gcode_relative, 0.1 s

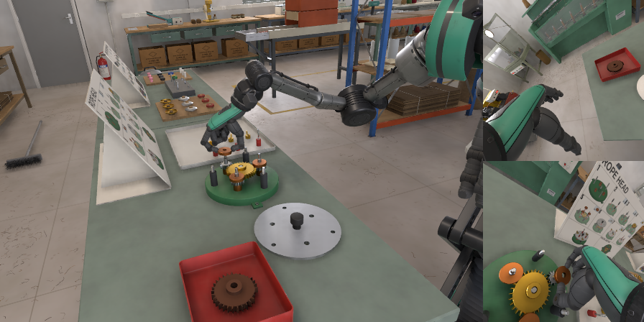R 431 -582 80, -5 0 -100, 73 -68 -4, 20, tips 16 23 107, 17 70 107, 6 45 63, -10 43 56, -22 42 51. L 461 1 264, 0 0 -100, -100 0 0, 96, tips 15 12 123, 21 -106 124, 4 -106 125, -13 -107 122, -28 -104 102. Camera 891 87 468, -54 -71 -46, -77 63 -6

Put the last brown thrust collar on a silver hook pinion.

T1 G91 G1 X0.0 Y0.3 Z-5.7 A0.0 B0.0 C0.0 S5.3
